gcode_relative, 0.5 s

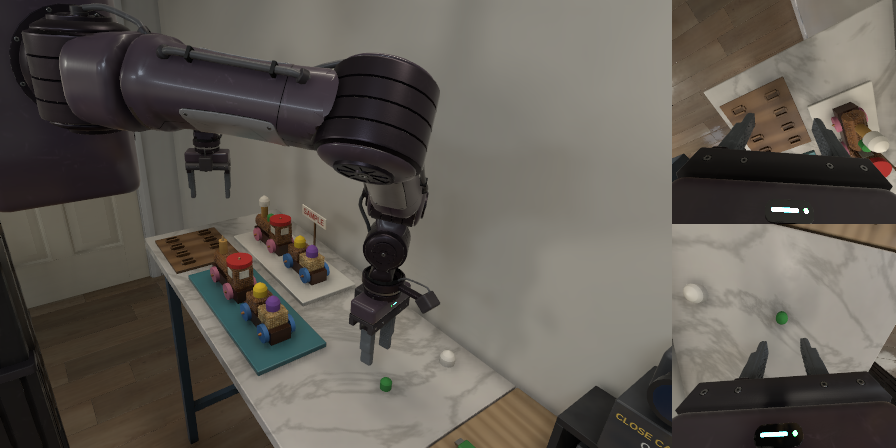R 431 -306 73, 0 0 -100, -96 -27 0, 45. L 390 371 135, -1 0 -100, 87 -49 0, 80. Base. Camera 10 -756 604, 53 73 -43, 82 -57 4

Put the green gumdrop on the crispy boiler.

T1 G91 G1 X7.1 Y-23.8 Z-21.6 A0.0 B-0.2 C-0.3 S38.8
T2 G91 G1 X0.1 Y-0.5 Z0.2
